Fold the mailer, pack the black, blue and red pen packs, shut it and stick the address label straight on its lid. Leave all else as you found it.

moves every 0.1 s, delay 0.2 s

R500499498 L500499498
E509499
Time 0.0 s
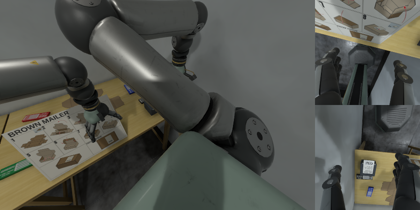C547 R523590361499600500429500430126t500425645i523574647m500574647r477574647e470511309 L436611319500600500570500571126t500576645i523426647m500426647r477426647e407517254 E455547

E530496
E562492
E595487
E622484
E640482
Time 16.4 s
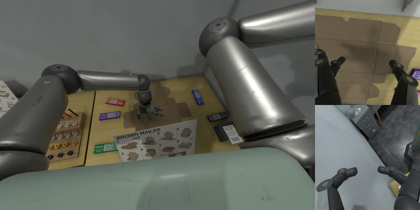C557 R629561261518565426417550524044t500468629i523603629m500530630r477603629e541539327 L481667336500600499402500479109t500564645i523400632m500437647r477400632e420563315 E494557

R497493495
hold
hold
R499499498
R499498498500500499500
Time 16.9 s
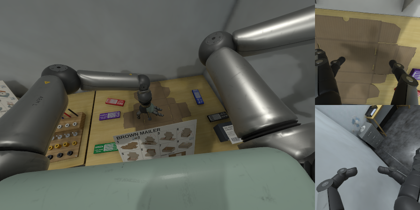C557 R626550253512550414427563526044t500468629i523603629m500530630r477603629e544546328 L481667336500600499402500479109t500564645i523400632m500437647r477400632e420563315 E494557

R500495497499500498500
R502492495498500497500e496500499
R503488494496500496500e494500499
R503484493495500494500e493502500
R503480491494500493500e492501499
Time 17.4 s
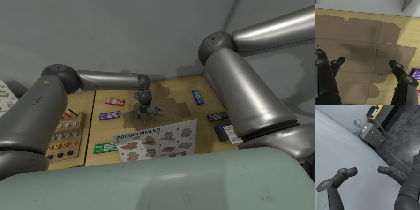C557 R627547252514547413429566524044t500468629i523603629m500530630r477603629e543546328 L481666336500600499402500479109t500564645i523400632m500437647r477400632e419563315 E494557

R503477491493500492500e491502499 L499500498
R501473491491500491500e490505497
R498469491490501490500e490506497
R495466491490502489500e491506498
R492464492489502489500e490507498
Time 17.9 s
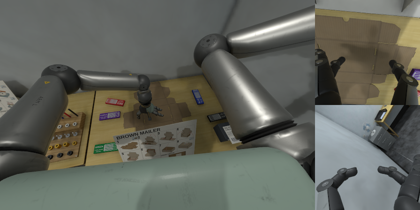C557 R629535248519533407439578515044t500468629i523603629m500530630r477603629e540547328 L481667336500600499402500479109t500564645i523400632m500437647r477400632e419563315 E494557

R488463493488503489500e490508498
R483463494488504488500e488507498
R478462495488505488500e489507498
R474463497488505488500e489508498
R471466499489506488500e490507498
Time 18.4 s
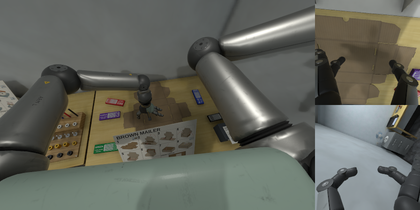C557 R623514245518509402457590500044t500468629i523603629m500530630r477603629e535549327 L481667336500600499402500479109t500564645i523400632m500437647r477400632e419563315 E494557

R467469501489507488500e491508497
R465472502490507489500e492509497
R465478502491507489500e493509497
R465481503492507490500e493508498
R466484504493507491500e494507498
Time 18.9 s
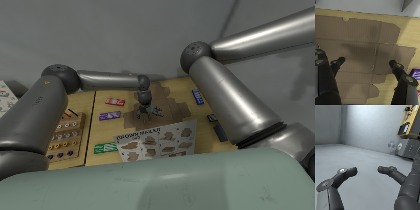C557 R605497246507487401476596486044t500468629i523603629m500530630r477603629e530551325 L481667336500600499402500479109t500564645i523400632m500437647r477400632e420563315 E494557

R468489504494507491500e495506499
R471492504495506492500e496506498
R475494503496505493500e498507498
R480496502497505494500e501506500
R484497501498504496500e500504500
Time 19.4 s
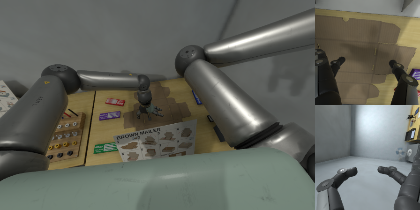C557 R588490249493476403490597477044t500468629i523603629m500530630r477603629e525553324 L481667336500600499402500479109t500564645i523400632m500437647r477400632e420563315 E494557

R490498500499503497500e501503501
R495499499e502503501
hold
hold
hold
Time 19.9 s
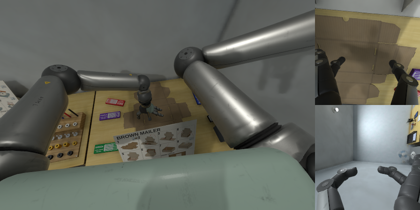C557 R582489251487474404494597475044t500468629i523603629m500530630r477603629e525554323 L481667336500600499402500479109t500564645i523400632m500437647r477400632e420563315 E494557

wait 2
R501500497500500501500
R505500496501499502500e504507501
R510500494502499503500e510512504
R514501493503499504500e515513504
R516503491503499504500e516514504
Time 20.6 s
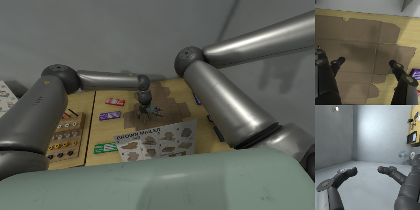C557 R583489250487474404493597475044t500468629i523603629m500530630r477603629e526554324 L481667336500600499402500479109t500564645i523400632m500437647r477400632e420563315 E494557

R517504490504498505500e517517504
R517505490505498505500e520519504
R516506491505498505500e521519503
R514507491505498505500e521520502
R512508492505498505500e519519501
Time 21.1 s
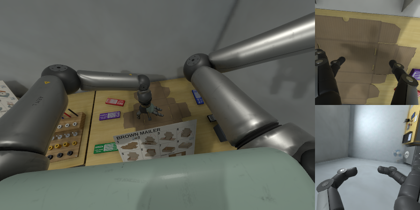C557 R592491246491480402486597481044t500468629i523603629m500530630r477603629e536562326 L481667336500600499402500479109t500564645i523400632m500437647r477400632e420563315 E494557

R510508493504498504500e519517499
R507507495504498503500e515515499
R504506496503499502500e510513499
R502504497502499502500e509509498
R501502498502499501500e504506499
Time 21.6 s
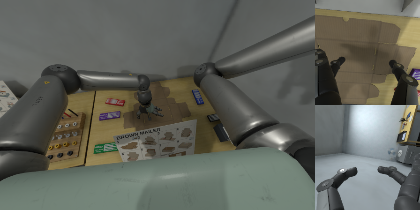C557 R598496243495487401479597489044t500468629i523603629m500530630r477603629e547570327 L481667336500600499402500479109t500564645i523400632m500437647r477400632e419563315 E494557

hold
hold
hold
R476480498496503492500
R453460500492505484500
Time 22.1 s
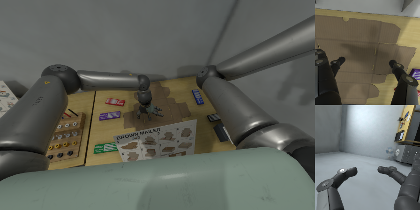C557 R599497242497490401478597491044t500468629i523603629m500530630r477603629e549572326 L481667336500600499402500479109t500564645i523400632m500437647r477400632e420563315 E494557

R441458506490506481500
R437464513489507481500
R436473519488508481500
R435481524488508481500
R434490528488509482500
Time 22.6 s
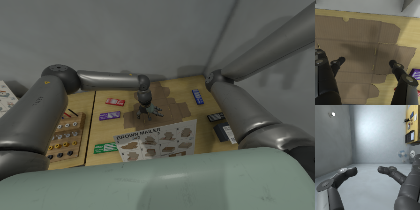C557 R576481246484479403501598478044t500468629i523603629m500530630r477603629e560576326 L481667336500600499402500479109t500564645i523400632m500437647r477400632e420563315 E494557

R435498531488509483500
R435505533488509481500
R438513533489509480500e525511490
R439521533490510478500e527506490
R441527532491510475500
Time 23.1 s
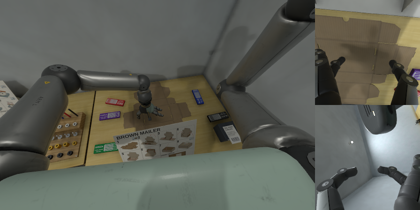C557 R537478264459468415531583454044t500468629i523603629m500530630r477603629e574583321 L481667336500600499402500479109t500564645i523400632m500437647r477400632e420563315 E494557

R446533532491509473500
R450539534491510473500
R457544534492510474500
R463550535492510473500
R472555535491510474500
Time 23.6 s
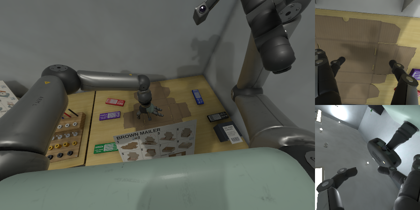C557 R507496284433479429553553434044t500468629i523603629m500530630r477603629e588583317 L481667336500600499402500479109t500564645i523400632m500437647r477400632e420563315 E494557

R481559535491511474500
R488561534491511475500
R494562532490510476500
R503563529490510477500
R511563527490510477500
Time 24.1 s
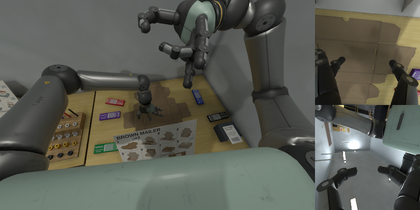C557 R496528304417503444555513418044t500468629i523603629m500530630r477603629e603579310 L481667336500600499402500479109t500564645i523400632m500437647r477400632e419563315 E494557

R516563524490510478500
R517560521491509479500
R511537512494505486500
R502511503
hold
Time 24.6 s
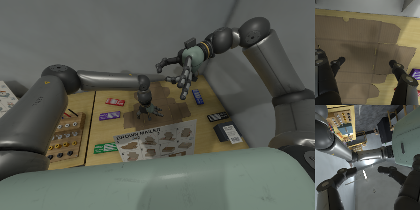C557 R504562318414526456539477411044t500468629i523603629m500530630r477603629e616575301 L481667336500600499402500479109t500564645i523400632m500437647r477400632e419563315 E494557

hold
hold
hold
R507525516493508490500
R514552533486515481500
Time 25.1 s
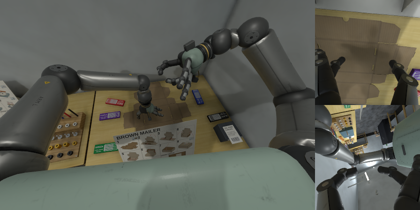C557 R504563319414528456538476411044t500468629i523603629m500530630r477603629e616574301 L481667336500600499402500479109t500564645i523400632m500437647r477400632e419563315 E494557

R518564538483518477500
R519564535484518476500e501493502
R522565528485518476500e503492500
R525566521486520476500e506491498
R525566514488520475500e503497498
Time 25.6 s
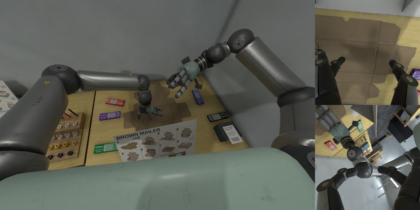C557 R513592336418548470499446416044t500468629i523603629m500530630r477603629e618573300 L481667336500600499402500479109t500564645i523400632m500437647r477400632e419563314 E494557

R526566511489520475500e499503500
R524566504490521475500e498508499
R522564497491521475500e498510498
R521560490493520476500
R522556484495519477500
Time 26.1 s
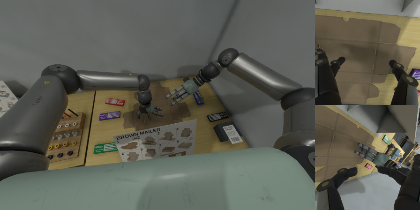C557 R528630343438577484443442441044t500468629i523603629m500530630r477603629e620573298 L481667336500600499402500479109t500564645i523400632m500437647r477400632e419563315 E494557

R522550480497517479500
R522546477499515481500
R521544476499515482500
R519541477499514483500
R511525486500508490500
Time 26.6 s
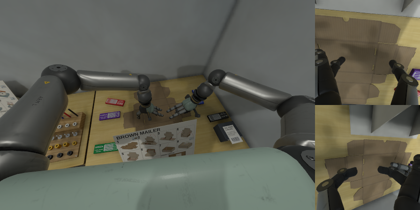C557 R542659334468595494410468470044t500468629i523603629m500530630r477603629e620579295 L481667336500600499402500479109t500564645i523400632m500437647r477400632e419563315 E494557

R503507495
R500499498500500499500
R499498499
hold
hold
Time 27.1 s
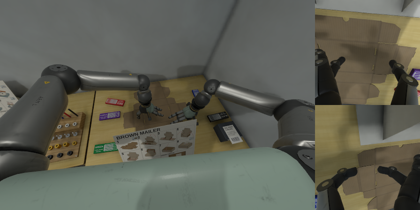C557 R546668329480598496404479480044t500468629i523603629m500530630r477603629e619583294 L481667336500600499402500479109t500564645i523400632m500437647r477400632e419563315 E494557

hold
R499499500
hold
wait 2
Re499495504
Re500486508
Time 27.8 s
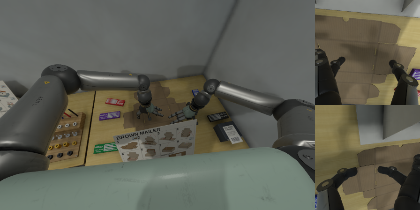C557 R546668330480598496404479480044t500468629i523603629m500530630r477603629e619583294 L481667336500600499402500479109t500564645i523400632m500437647r477400632e419563315 E494557

R499499499e500482510
Re499482510
Re499483509
R500499499e498481510
Re497481510
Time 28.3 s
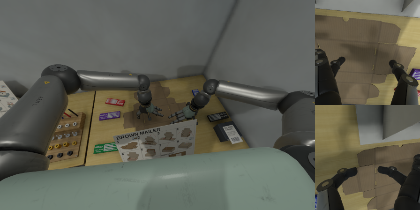C557 R546669330480598496404479480044t500468629i523603629m500530630r477603629e619576297 L481667336500600499402500479109t500564645i523400632m500437647r477400632e419563315 E494557

Re496482510
Re495480511
R500499499e495481510
Re496487507
hold
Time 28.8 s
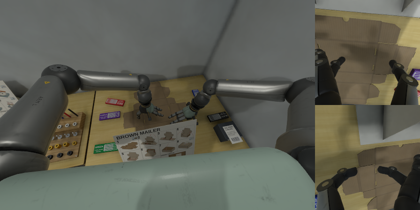C557 R546669330479598496404479480044t500468629i523603629m500530630r477603629e618565302 L481667336500600499402500479109t500564645i523400632m500437647r477400632e419563315 E494557

hold
R500518503 L500516503
R500537508 L501534507
R499540508 L502539508e516520499
R499532506 L501534507
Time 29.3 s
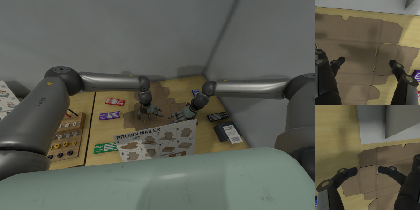C557 R546674331479598495404479480044t500468629i523603629m500530630r477603629e617563305 L482672337500600499402500479109t500564645i523400632m500437647r477400632e420565315 E494557

R499524502 L500526503
R499518499 L499519499501501500500
R499509498 L499510498
L498508498
hold
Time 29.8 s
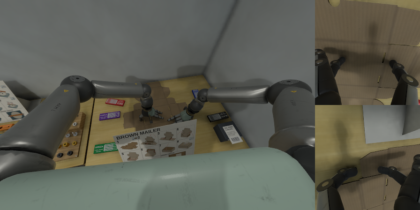C557 R547689334480598496404479480043t500469628i523603629m500530630r477603629e611572307 L483685340501600500402501480109t500564645i523400632m500437646r477400632e426574314 E494557

R499503499
R498503499
R494502498t500499502 L498509498
R490502497t500499502 L497511498t500500501m500499501
R487501496t500499502
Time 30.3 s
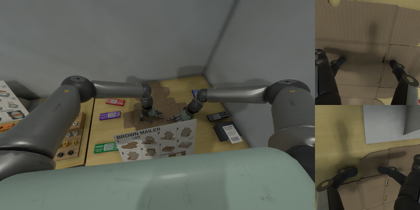C557 R546689334481598496404480480044t500469628i523603629m500530630r477603629e611573308 L483685341501600500402501480109t500565644i523400632m500438646r477400632e426574315 E494557

R488501496 Lm500498501
R491498497498500505500
R493494498497500509500e509497494 Lt500499501m500497501
R496492498498500510500t500504501e512497491
R496490498498500511500t500506500e513496490
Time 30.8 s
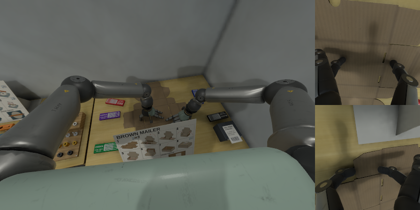C557 R543688334477597495405477480049t500464630i523603629m500530630r477603629e609573309 L482685341501600500402501480109t500566645i523400632m500439647r477400632e426574315 E494557

R494483498497500512500t500508499 Lm500496500
R492476498497500511500t500509498 Lt500498501
R486474497498500508500t500510497 Lm500496500
R480477495t500511497 Lm500495500
R474481494500499500500t500511497
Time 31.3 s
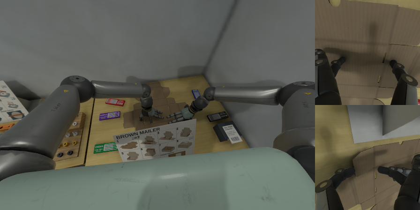C557 R541680333461592492410460482049t500463631i523603629m500530630r477603629e616570303 L482685341501600500402501480109t500565645i523400632m500438647r477400632e425574315 E494557

R472487493500499497500t500504501m500499500
R474495492499499494500t500502502 Lt500498500
R480502491497498492500t500500503
R486510490495497490500t500497503
R493516490494498488500t500499503i500498502m500495499r500498502
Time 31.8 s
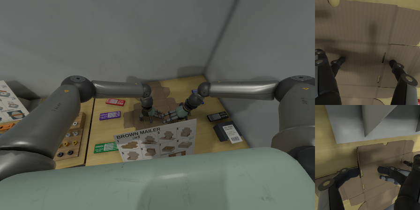C557 R531672331466594492408465481038t500474626i523603629m500529630r477603629e613568308 L482685341500600500402500480109t500564645i523400632m500437647r477400632e426574315 E494557

R497511494496499490500t500506498i500495504m500487495r500495504
R501508495497499491500t500509497i500494505m500485494r500494505
R504507495498499491500t500511495i500494505m500483492r500494505
R504506495499499491500i500494505m500489495r500494505e482498510
R503506496499499491500i500494505m500494498r500494505 Lt500499501m500496499
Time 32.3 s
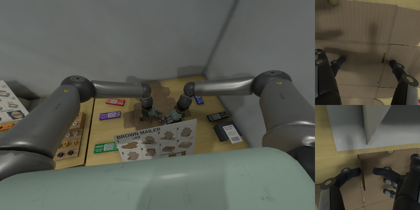C557 R529678327484597483404481481021t500477627i523598633m500517625r477598633e600570317 L482685341501600500402501480110t500564645i523400632m500437647r477400632e426574315 E494557

R503506497499500492500t500501500i500493505m500501502r500493505
R503504497500500495500t500508499i500493504m500495501r500493504
R503501499500500497500t500507500i500494504m500496502r500494504 Lt500499501
R502500500500500498500t500507499i500494504m500495500r500494504 Lm500496500
R502500501500500498500t500506500i500493504m500497501r500493504
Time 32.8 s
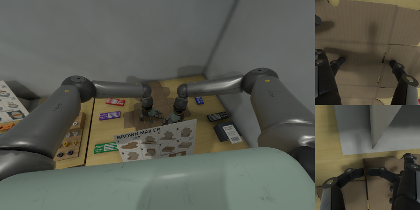C557 R532681325497598482402494480004t500485625i523588640m500507623r477588640e592570321 L483686341500600500402500480110t500564645i523400632m500437646r477400632e427574315 E494557

R502501501501500498500t500503501i500497502m500499502r500497502 Lt500499501
R502501500501500498500t500504500m500498501
R502501500500500498500t500505499i500501499m500494498r500501499
R502502500500500498500t500506498i500503498m500491495r500503498
R502502500500499498500t500510495m500485490
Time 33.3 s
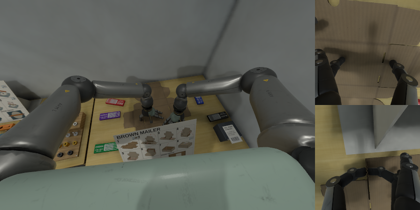C557 R533681325500599483402497480000t500489626i523583643m500507626r477583643e591570321 L483686341500600500402500480110t500565645i523400632m500437646r477400632e427574315 E494557

R502502500t500511494i500499500m500483489r500499500 Lm500496501
R501502500500500499500t500512494i500498501m500481488r500498501
Ri500497501r500497501
Rt500512493i500497501r500497501
Ri500497501m500481487r500497501
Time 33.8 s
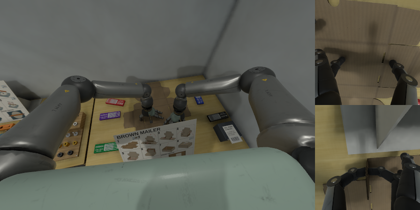C557 R534681326503598483402500480000t500491626i523583643m500507626r477583643e590570322 L483685341500600500402500480109t500564645i523400632m500437647r477400632e427574315 E494557

R500502500i500496502r500496502
R499496503500500501500 Lm500496499
R498490507 Lt500501500
R497486511499500502500
R497486512499500503500t500514491m500479484
R496487514500500503500
R496488516500500503500t500515490m500478482
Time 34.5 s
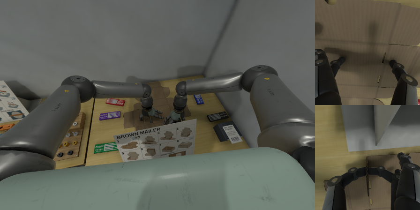C557 R533678328501598482402498480000t500491628i523578645m500507628r477578645e590568322 L483685341500600500402500480110t500565645i523400632m500437646r477400632e426574315 E494557

R495490517 Lm500495500
R495490518500500502500 Lt500499500
R494492519
R494496520
R494499519501499501500 Lm500498500
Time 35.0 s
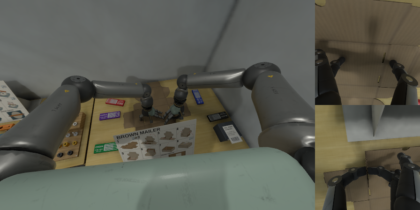C557 R532674334497598481402493481000t500491629i523578645m500506629r477578645e590566322 L482685341500600500402500479110t500565645i523400632m500437646r477400632e426574315 E494557

R494500519501500500500 Lt500499501
R493504518501500498500 Lt500496502i500498498m500505502r500498498
R494506515 Lt500493502i500500499m500512503r500500499
R498503500e497500501 Lt500489502i500504503m500517503r500504503
R502499484501500501500e510499498 Lt500487502i500505504m500520503r500505504
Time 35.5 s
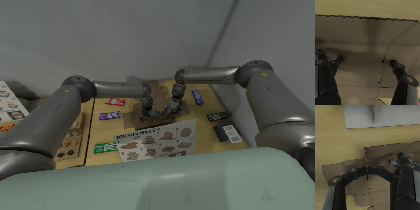C557 R530673345497598481402493480000t500491629i523578645m500506629r477578645e584566325 L482686342500600501402500479114t500565645i523400632m500433646r477400632e427574315 E494557

R504498475500500502500e518500494 Li500505504m500521503r500505503
R504500475500501502500t500512492m500482487e518501493 Li500503502m500520503r500503502
R505502484500501503500t500504497m500493496 Lt500488502i500502501m500519503
R506503494500501503500t500500499m500499500 Lm500517503r500499499
R506504499500500503500t500499500m500501500 Lt500489502i500503502m500516503
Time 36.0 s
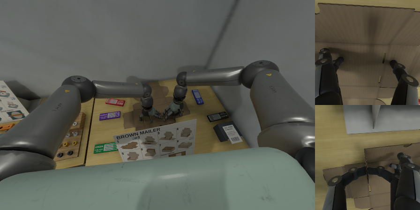C557 R531673339495598482402492480000t500490629i523578645m500506629r477578645e589565322 L482686341500600500402500479114t500566644i523409639m500434646r477411640e426574314 E494557

R507505501500500504500m500500501 Lt500490502i500505503m500515503r500498499
R509505501500501504500m500500499 Lt500491502m500514503
R510505501500501504500t500498500m500501500
R514505501499501505500t500494500i500503499m500505500r500503499 Lt500489503i500502501m500517504
R517506500499501506500t500497499i500509495m500503500r500509495 Lt500487503i500502501m500520504
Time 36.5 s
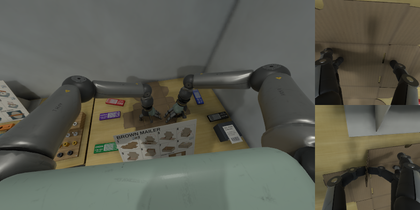C557 R535675338488598483403485481001t500489629i523578645m500508629r477578645e597566319 L483686341500600500402500479115t500566644i523414642m500433645r477413642e427574315 E494557

R518508498499501506500t500495499i500511494m500506500r500511494 Lt500486503i500502501m500522504
R517509497499500505500t500494500i500513492m500507501r500513492 Lt500484503i500502501m500524504
R515511497499500504500i500513491m500508501r500513491 Li500502501m500525504
R512512495i500512491r500512491 Lt500483503i500502501
R509512495t500498500i500509493m500504501r500509493
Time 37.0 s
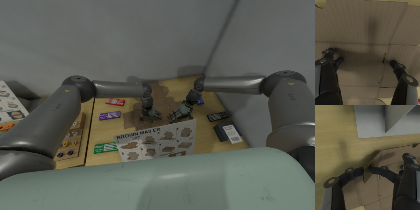C557 R544679337478596481405475482014t500483629i523589640m500515630r477589640e606568313 L482685341500600501402500479114t500566644i523417643m500434646r477412641e427574315 E494557

R507511495 Li500502501
R505511494i500503498r500503498
R503509496501500499500t500498500m500502500 L497509497t500484502m500523503
R497493504500500500500m500502500 L494496501499500500500
R491477509499501502500t500498500e498488505 L489483508499499500500t500486502m500521503
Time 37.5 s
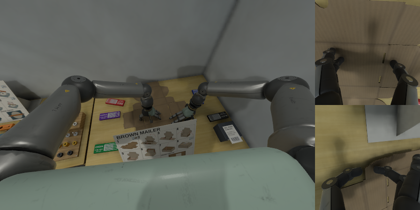C557 R549685334477595481405473483024t500480629i523602630m500521631r477602630e609571310 L482685341500600500402500479113t500566645i523419644m500435646r477412641e427574315 E494557

R487474502498506502500t500496500i500501499m500502500r500501499 L482484520t500507499i500478485m500491498r500486488
R487480489496512502500t500497500m500500499 L478493527i500479486
R489489478494515502500t500496500m500502499 L479504524i500483487m500486498r500487490
R490494475494516502500t500498500m500501500 L484510519m500494499r500491492
R490497476494517501500t500496500m500504500 L492515509i500497497r500496496
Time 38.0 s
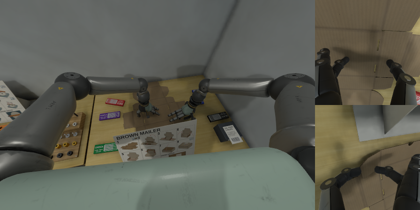C557 R545677334473594480405471492029t500476629i523601630m500523631r477601630e611567308 L476681348500600499402500479099t500560646i523404635m500443648r477405636e424571314 E494557

R488498479493517501500t500498500m500501500 L497517502i500498498r500498498
R486502484493516502500t500496500m500503500r500502498 L500511499
R484506491493516503500t500499500i500502498m500501500 L498510499500499501500
R483508497493516503500t500497500m500503500
R482509501492516503500t500499501m500501500 Li500497498
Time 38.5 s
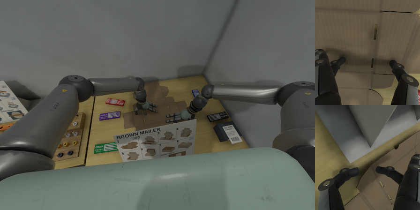C557 R539676323463591480409469526035t500473628i523601630m500526630r477601630e616571304 L472686355501600500402501479109t500565645i523402633m500438646r477397629e425573315 E494557

R481509501492516504500t500497501m500503500e495511501 L498510498t500500501m500498501
R481508500493515504500 Li500496496
R489505500496509502500t500498500 Li500497497
hold
Lm500497501
